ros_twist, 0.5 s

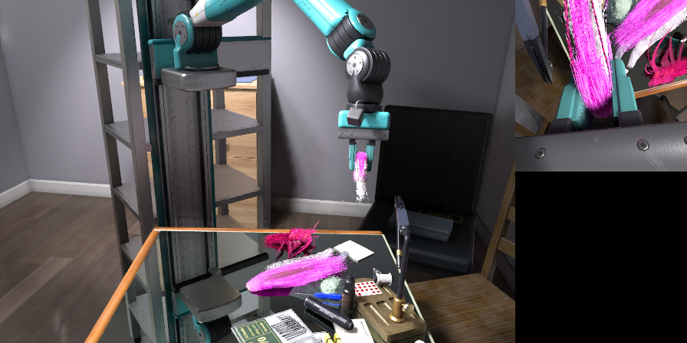R 812 -43 270, 14 -15 -98, -71 -70 0, 19. Camera 1363 -652 547, -78 52 -34, 55 83 -1

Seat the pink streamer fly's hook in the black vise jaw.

twist: {linear: {x: 0.037, y: 0.157, z: -0.002}, angular: {x: 0.00, y: 0.00, z: 0.00}}
gripper: {position: 0.000}
